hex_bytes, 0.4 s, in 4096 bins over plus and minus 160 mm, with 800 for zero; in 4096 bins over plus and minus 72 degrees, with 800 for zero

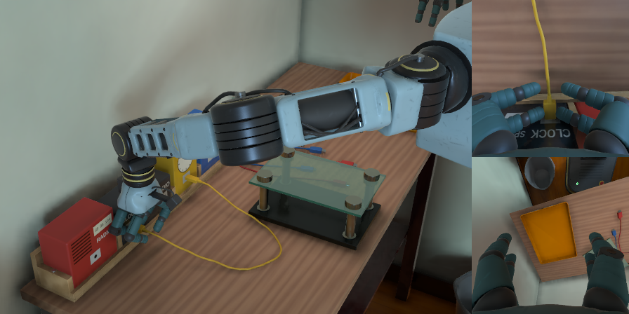R 509 521 1535, 0 100 0, -70 0 -71, 112, tips 19 -66 131, 19 66 131, -19 66 131, -19 -66 131. L -173 786 977, 0 100 -1, -53 -1 -85, 24, tips 19 20 109, 19 -20 109, -19 -15 105, -19 15 106. Base. Camera 1599, 0 52 85, 100 -1 0

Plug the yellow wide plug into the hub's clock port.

8048027FE80080080000080080080080080080080080080080080080082C7FC791800800800C628008008008008008008007D482D80083E82F800800800
